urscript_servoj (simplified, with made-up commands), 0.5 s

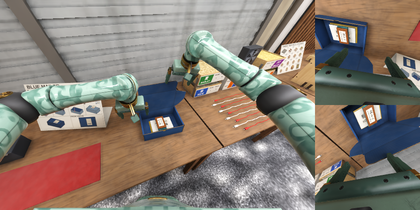R joints 83 23 -63 81 103 -111 83, 597 -106 311, 31 17 -94, -8 99 15, 110. L joints 83 33 -84 112 103 -112 124, 457 113 216, 24 1 -97, -17 99 -3, 110. Torso joints 382. Base. Head 0 46. Camera 129 0 621, 70 0 -72, 0 -100 0
right: servoj([1.4538, 0.4052, -1.1012, 1.4117, 1.7934, -1.9313, 1.4562])
right: rq_move(0)
left: servoj([1.4401, 0.5719, -1.4617, 1.9589, 1.7922, -1.9465, 2.1669])
left: rq_move(0)
set_torso([0.382])
set_base([0.000, 0.000, 0.0000])
set_head([0.0012, 0.8021])

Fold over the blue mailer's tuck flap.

right: servoj([1.3023, 0.5011, -1.1458, 1.6031, 1.6741, -1.8473, 1.4998])
left: servoj([1.3688, 0.6402, -1.4980, 2.1521, 1.4942, -1.9298, 2.1997])
